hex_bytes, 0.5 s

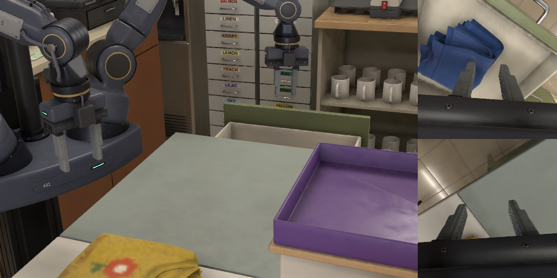R -258 472 1011, 0 100 0, 74 0 67, 59. L 187 552 1567, -3 100 -9, 100 4 7, 34. Base. Camera 760, -2 40 92, 100 4 0

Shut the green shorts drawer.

80080080080080080076CA3D87B7DB8AD5934ECB05800800800
